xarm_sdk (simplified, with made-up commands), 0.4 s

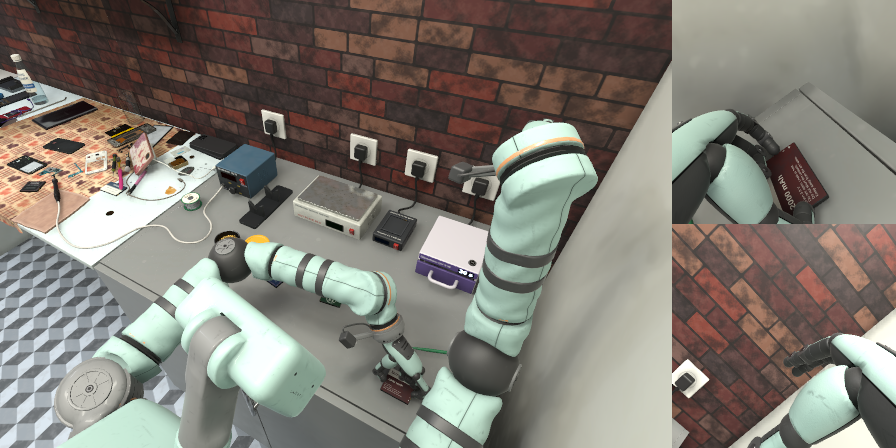R 685 -233 1172, 50 0 -86, 86 0 50, 81, tips 13 -10 103, 18 89 104, 3 90 105. L 482 -165 767, -26 1 -96, 3 100 0, 33, tips 13 -8 93, 13 -70 92, 5 -36 58. Camera 156 -223 1488, 63 36 -68, 49 -87 -1
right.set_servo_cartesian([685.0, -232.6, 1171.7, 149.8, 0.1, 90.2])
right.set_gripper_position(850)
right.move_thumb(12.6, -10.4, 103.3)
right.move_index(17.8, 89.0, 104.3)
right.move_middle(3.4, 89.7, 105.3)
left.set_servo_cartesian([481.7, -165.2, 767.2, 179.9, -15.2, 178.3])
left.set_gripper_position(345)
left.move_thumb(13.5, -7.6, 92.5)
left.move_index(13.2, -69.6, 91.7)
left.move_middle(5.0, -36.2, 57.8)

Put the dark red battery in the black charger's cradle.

right.set_servo_cartesian([684.3, -232.5, 1172.0, 149.8, 0.2, 90.2])
left.set_servo_cartesian([481.5, -165.5, 786.3, 179.9, -15.2, 178.3])
left.set_gripper_position(188)
left.move_thumb(13.5, -15.7, 91.6)
left.move_index(13.1, -62.6, 90.7)
left.move_middle(5.0, -37.5, 55.6)
